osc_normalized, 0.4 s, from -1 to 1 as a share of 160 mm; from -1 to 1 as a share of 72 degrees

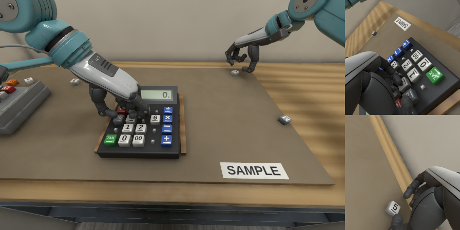R 740 -123 894, 0 0 -100, 72 69 0, 21, tips 16 22 107, 17 72 108, 7 44 74. L 435 159 907, 0 7 -100, -16 98 7, 13, tips 17 -27 106, 18 -66 105, 7 -43 73. Base. Head 11 47. Camera 256 15 1133, 67 13 -73, 19 -98 0

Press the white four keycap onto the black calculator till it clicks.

[-0.002, 0.003, -0.047, 0.000, 0.000, 0.003, 0.69, 0.006, 0.025, 0.000, 0.007, -0.033, -0.004, 0.000, 0.000, 0.000, -0.001, -0.003, 0.062, 0.000, 0.000, 0.000, 0.55, -0.005, 0.033, 0.007, -0.013, -0.049, 0.014, 0.000, 0.000, 0.000, 0.000, 0.000, 0.000, 0.000, 0.000]
